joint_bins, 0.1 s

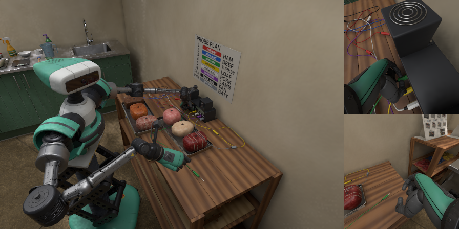R joints 95 75 -77 117 74 -57 81, 538 -215 242, 19 56 -80, 94 -35 -3, 11, tips 17 28 106, 17 66 108, 6 44 74, -10 40 66, -21 39 60. L joints 67 46 -56 57 43 -85 136, 628 484 21, 49 -12 -86, 45 -82 36, 0, tips 17 -36 105, 18 -57 108, 6 -46 62, -10 -44 56, -22 -42 51. Torso joints 266. Base. Camera 534 -826 905, -3 82 -57, 100 4 0

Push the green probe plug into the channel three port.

128 128 128 128 128 128 128 31 128 128 128 128 128 128 128 128 128 128 128 128 128 128 128 129 127 128 126 128 129 127 0 128 128 128 128 128 128 128 128 128 128 128 128 128 128 128 128 128 128 128
